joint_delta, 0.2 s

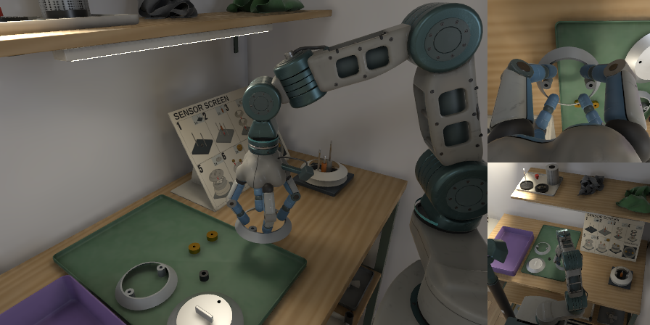R joints 66 -94 12 106 -1 62 -17, 444 16 110, 0 0 -100, 71 71 0, 60, tips 0 -40 157, 39 0 157, 0 39 157, -40 0 157. Torso joints 593. Base. Camera 119 498 532, 55 -71 -45, -80 -60 -3

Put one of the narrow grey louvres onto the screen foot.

R533542475504512523420522t500490502i512500502m500511502r491500502 B500500500
